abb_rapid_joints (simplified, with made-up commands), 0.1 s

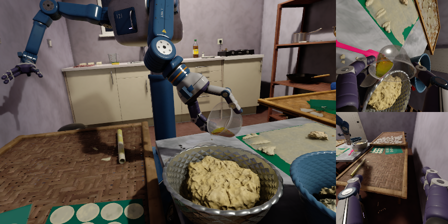R joints 113 44 82 64 -61 -58, 599 -317 248, 50 79 -37, 84 -54 -3, 126, tips 0 -75 146, 12 74 147, -12 74 147. L joints 96 32 56 -65 -51 -74, 505 655 144, -25 64 -73, 9 76 64, 78, tips 0 50 145, 12 -43 147, -12 -47 147. Torso joints 788. Camera 989 829 321, -78 -56 -29, -57 82 -6
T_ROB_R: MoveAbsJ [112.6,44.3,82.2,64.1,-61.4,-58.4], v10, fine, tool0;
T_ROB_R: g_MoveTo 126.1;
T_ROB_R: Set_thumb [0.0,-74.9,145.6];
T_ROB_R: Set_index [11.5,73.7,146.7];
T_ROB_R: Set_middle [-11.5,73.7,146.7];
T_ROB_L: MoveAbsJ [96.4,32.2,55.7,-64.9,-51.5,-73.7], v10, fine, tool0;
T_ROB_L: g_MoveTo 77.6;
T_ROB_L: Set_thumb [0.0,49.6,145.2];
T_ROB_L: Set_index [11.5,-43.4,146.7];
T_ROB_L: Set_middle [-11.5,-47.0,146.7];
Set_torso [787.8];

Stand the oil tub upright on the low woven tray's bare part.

T_ROB_R: MoveAbsJ [112.6,44.3,82.3,64.1,-61.4,-58.5], v10, fine, tool0;
T_ROB_R: Set_index [11.5,73.6,146.8];
T_ROB_R: Set_middle [-11.5,73.6,146.8];
T_ROB_L: MoveAbsJ [102.6,36.8,62.7,-67.5,-45.1,-71.5], v300, fine, tool0;
T_ROB_L: g_MoveTo 63.0;
T_ROB_L: Set_thumb [0.0,44.8,145.3];
T_ROB_L: Set_index [11.5,-39.0,146.5];
T_ROB_L: Set_middle [-11.5,-41.6,146.7];
